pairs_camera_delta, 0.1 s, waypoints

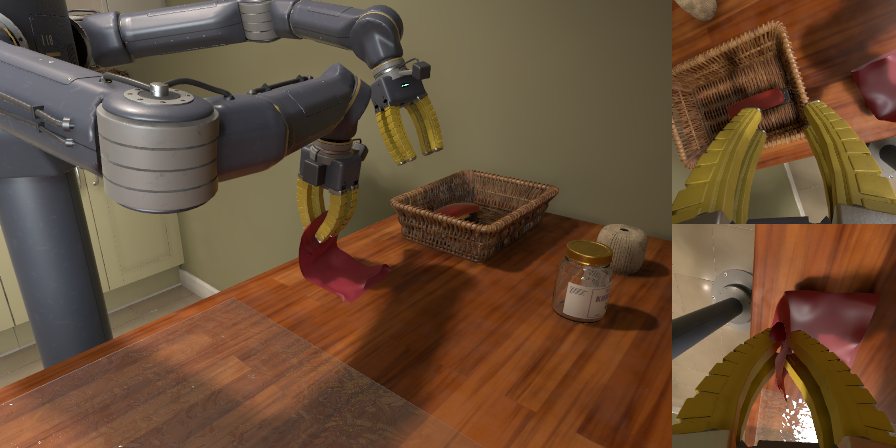R -25 17 835, -12 87 47, 76 39 -53, 1. L 159 -132 902, 35 94 6, -83 34 -45, 46. Camera 397, -1 -93 -38

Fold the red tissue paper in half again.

R: position x=-1 y=+0 z=-1 grip=-1 | L: position x=+1 y=+0 z=+1 grip=-1
